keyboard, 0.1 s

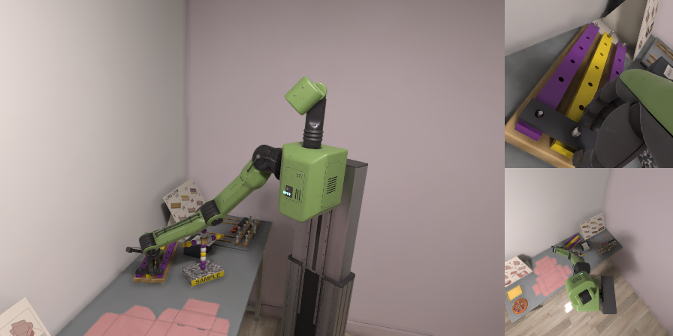R -400 841 1220, -2 100 0, -1 0 100, 27, tips 14 26 125, 24 66 125, 6 69 125, -11 43 56. Base. Camera 895, 2 26 96, 100 -6 0

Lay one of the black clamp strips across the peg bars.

> z4 index 0 1 1
